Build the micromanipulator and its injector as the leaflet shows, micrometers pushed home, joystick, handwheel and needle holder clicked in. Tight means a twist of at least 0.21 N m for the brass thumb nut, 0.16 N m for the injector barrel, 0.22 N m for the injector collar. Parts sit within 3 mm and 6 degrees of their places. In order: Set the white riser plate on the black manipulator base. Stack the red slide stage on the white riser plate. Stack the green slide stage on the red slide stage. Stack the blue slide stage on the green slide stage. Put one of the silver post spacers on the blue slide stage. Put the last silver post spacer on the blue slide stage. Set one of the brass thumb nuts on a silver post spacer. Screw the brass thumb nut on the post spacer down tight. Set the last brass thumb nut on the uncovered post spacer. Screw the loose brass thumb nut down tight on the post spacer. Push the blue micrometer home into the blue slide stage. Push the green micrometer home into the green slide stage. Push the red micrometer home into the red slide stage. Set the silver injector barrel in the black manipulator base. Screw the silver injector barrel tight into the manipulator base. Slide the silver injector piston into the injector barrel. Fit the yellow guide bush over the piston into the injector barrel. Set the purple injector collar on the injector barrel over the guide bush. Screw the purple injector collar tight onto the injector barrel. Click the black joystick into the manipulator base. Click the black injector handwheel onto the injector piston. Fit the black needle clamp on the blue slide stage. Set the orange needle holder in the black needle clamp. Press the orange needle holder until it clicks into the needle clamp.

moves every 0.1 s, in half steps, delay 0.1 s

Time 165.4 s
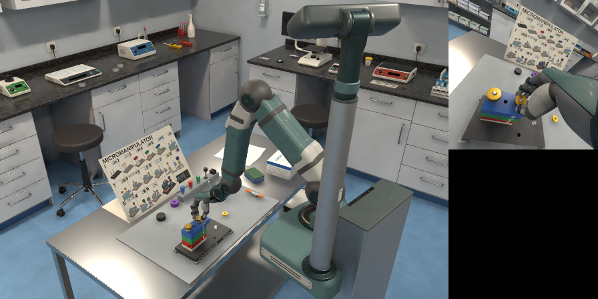C529 R473742558473595484449500586017t510531623i525561625m506564625e521607532

R507500505492520514500
R505500504t517531487i496485494
hold
hold
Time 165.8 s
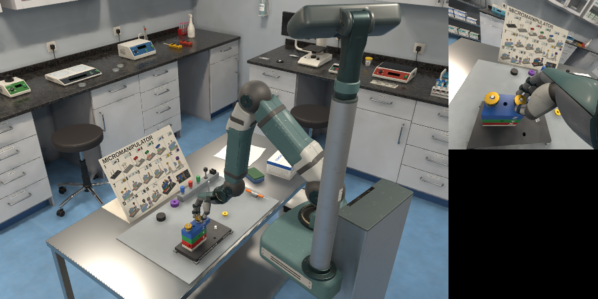C529 R474742558467593484454500589017t512531624i524563625m506563625e521608533

Rt516532486i496482493m500483492
Rt509517495i498491497m500491497
Rt499500500i501500500m499500500
Rt500498500i501502500m499502500
Rt501496500i500504500m499504500
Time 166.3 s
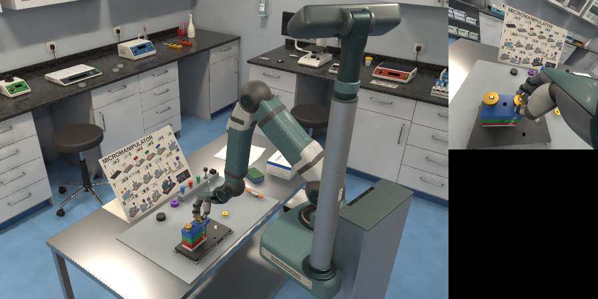C529 R473742558467593484454500589022t510528624i525565625m506565625e521608533

Rt503492500i500508500m500508500
Rt504492500i499507500m501508500
Rt503496500i499504500m501503500
Rt502500500
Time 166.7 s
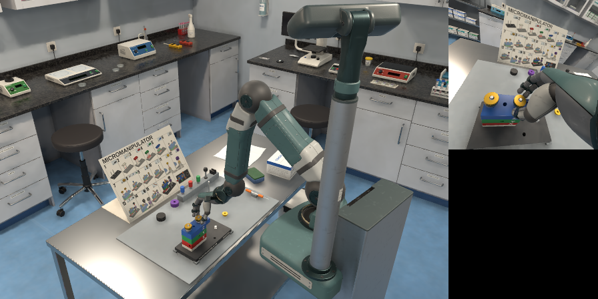C529 R473742558467593484454500589036t514521624i524572625m506572625e521608533

R499500497507488494500
R497498497520468483500
R495498496532450475500
R493498495538440471500
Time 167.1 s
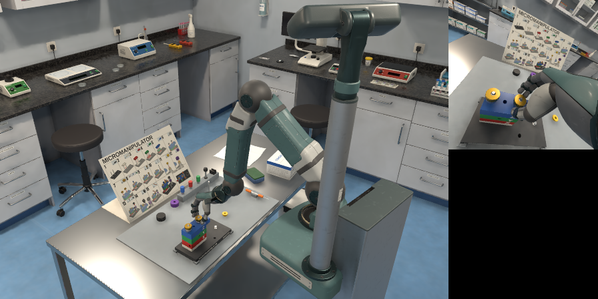C529 R473742558480598491437495578034t515522624i524572625m506571625e521607531

R494500493539438469500
R495500491539436469500
R495500491540438471500
R497500492540438473500
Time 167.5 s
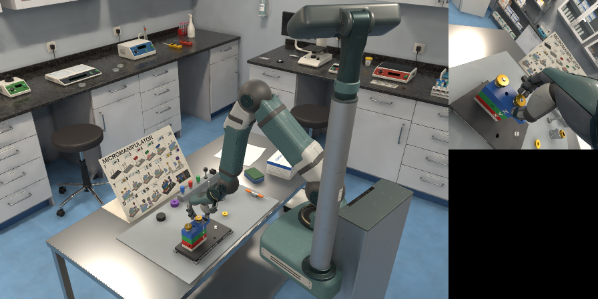C529 R473742558501599515409495540034t515522624i524572625m506571625e520606529

R499500493528454479500
R499500497514476488500
hold
hold
